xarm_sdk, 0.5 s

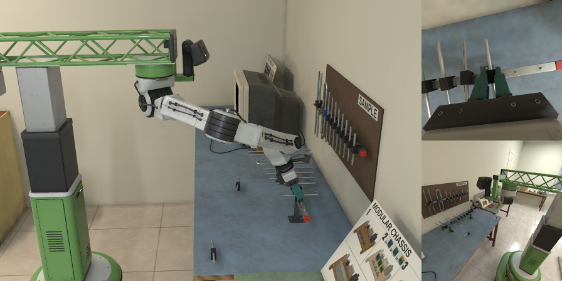R 866 -70 127, 44 1 -90, 3 -100 0, 17. Base. Camera 540 -1680 978, -1 93 -36, 100 0 -2
arm.set_servo_cartesian([865.6, -69.6, 127.0, 180.0, -26.4, 1.5])
arm.set_gripper_position(156)
base.move(0.0, 0.0, 0.0)

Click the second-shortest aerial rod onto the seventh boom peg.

arm.set_servo_cartesian([865.7, -69.5, 127.9, 180.0, -26.4, 1.5])
arm.set_gripper_position(292)
base.move(-0.1, 0.0, 0.0)
